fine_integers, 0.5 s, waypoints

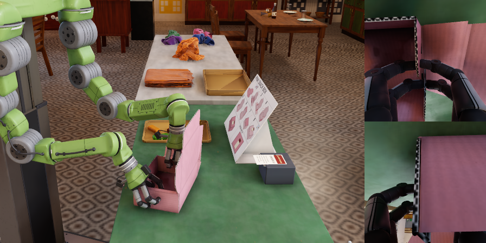R 549 -120 26, 62 5 -79, -7 100 1, 8, tips 18 -12 124, 18 12 125, -18 11 127, -18 -12 127. L 528 123 34, 1 0 -100, 1 100 0, 0, tips 19 -5 134, 18 -18 129, -18 -8 126, -18 8 126. Base. Camera 1000 -1157 797, -31 87 -39, 94 34 1
54895,-11981,2619,-793,24743,352,844,1843,-1239,12393,1842,1205,12454,-1842,1068,12684,-1842,-1189,12655,52775,12344,3423,163,31341,76,0,1931,-494,13380,1842,-1811,12904,-1842,-778,12636,-1842,785,12619,0,0,0

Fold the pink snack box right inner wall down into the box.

55020,-11999,1597,-842,24642,308,1370,1844,-1587,12833,1842,1549,12852,-1842,693,12517,-1842,-784,12598,52774,12360,3196,138,31376,77,0,1927,-2127,11846,1842,175,11934,-1842,339,11902,-1842,-339,11932,-6,4,3
